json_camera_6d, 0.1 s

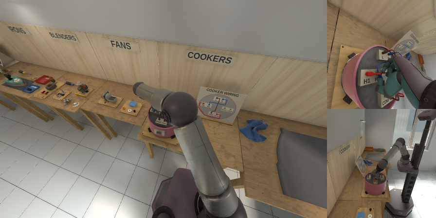R -35 10 775, 5 81 58, 81 -38 46, 10, tips 18 30 106, 18 64 108, 6 44 74, -10 40 66, -22 39 59. Base. Camera 795, 0 -62 -78
{"arm": {"position": [-0.035, 0.010, 0.775], "rotation": [-0.591, -0.444, 0.674, 0.805, -0.378, 0.456], "gripper": 0.010, "thumb": [0.018, 0.030, 0.106], "index": [0.018, 0.064, 0.108], "middle": [0.006, 0.044, 0.074], "ring": [-0.010, 0.040, 0.066], "little": [-0.022, 0.039, 0.059]}, "base": [0.000, 0.000, 0.000]}

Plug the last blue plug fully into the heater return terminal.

{"arm": {"position": [-0.037, 0.012, 0.780], "rotation": [-0.599, -0.448, 0.664, 0.799, -0.383, 0.463], "gripper": 0.009, "thumb": [0.018, 0.030, 0.106], "index": [0.018, 0.064, 0.108], "middle": [0.006, 0.044, 0.074], "ring": [-0.010, 0.041, 0.065], "little": [-0.021, 0.040, 0.059]}, "base": [0.000, 0.000, 0.000]}
